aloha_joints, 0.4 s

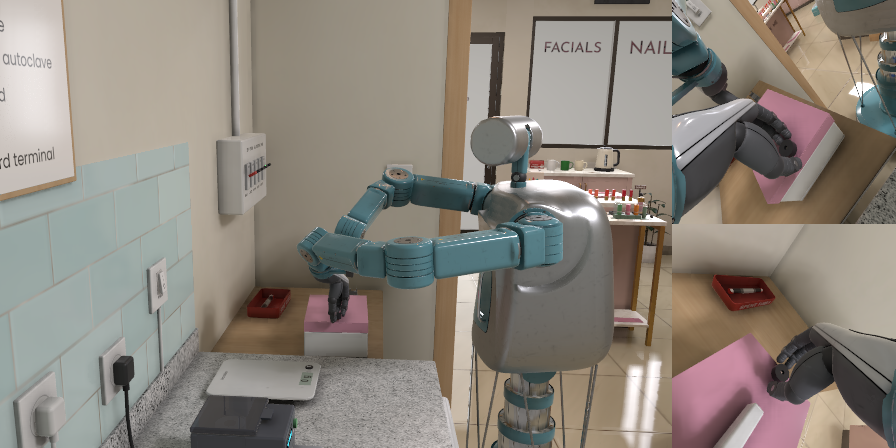R joints 106 5 -112 79 83 -102 146, 519 -94 981, 0 0 -100, 26 -96 0, 33, tips 14 23 123, 21 70 125, 3 71 125. L joints 92 31 -91 78 119 -68 -64, 501 88 981, 0 1 -100, 25 97 1, 33, tips 15 -23 124, 22 -71 125, 4 -71 125. Torso joints 320. Base. Camera 369 1535 1508, 9 -98 -20, -100 -10 1
[1.611, 0.537, -1.586, 1.370, 2.084, -1.184, -1.121, 0.35, 0.015, -0.023, 0.124, 0.022, -0.071, 0.125, 0.004, -0.071, 0.125, 1.855, 0.082, -1.955, 1.386, 1.457, -1.785, 2.555, 0.34, 0.014, 0.023, 0.123, 0.021, 0.070, 0.125, 0.003, 0.071, 0.125, 0.320, 0.000, 0.000, 0.000]

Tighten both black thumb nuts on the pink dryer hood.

[1.809, 0.680, -1.869, 1.766, 1.661, -0.694, -0.072, 0.35, 0.015, -0.023, 0.124, 0.022, -0.071, 0.125, 0.004, -0.071, 0.125, 1.931, 0.274, -1.999, 1.766, 1.171, -1.499, 2.135, 0.35, 0.015, 0.022, 0.124, 0.021, 0.071, 0.125, 0.004, 0.071, 0.125, 0.319, 0.000, 0.000, 0.000]
